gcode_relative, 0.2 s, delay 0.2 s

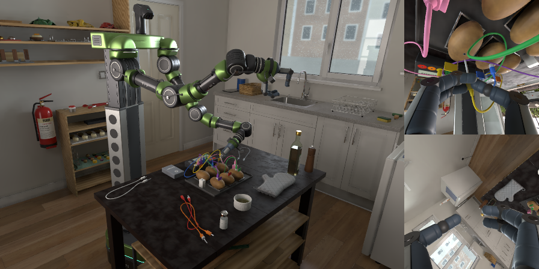R 899 -252 1377, 51 52 -69, -73 -17 -67, 34, tips 0 -26 129, 12 24 131, -12 25 131. L 523 111 872, -59 -21 -78, 16 -98 14, 0, tips 0 7 129, 12 -1 128, -12 -13 131. Base. Camera 1040 -1378 1549, -38 87 -32, 91 41 2

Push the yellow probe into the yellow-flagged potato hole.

T1 G91 G1 X0.0 Y0.0 Z0.0 A0.0 B0.0 C0.0 S33.6
T2 G91 G1 X2.7 Y0.7 Z-5.9
